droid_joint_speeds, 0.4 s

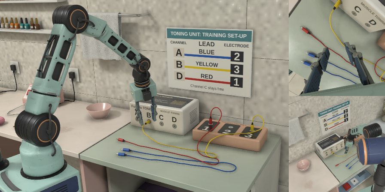R joints -7 24 -4 107 20 36 -80, 561 77 134, 24 18 -95, 91 -39 16, 48. Torso joints 274. Camera -418 -1038 728, 62 72 -31, 74 -67 -6

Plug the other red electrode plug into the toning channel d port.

[-0.05, 0.28, 0.36, -0.22, -0.13, 0.34, -0.57, 0.65, 0.000]
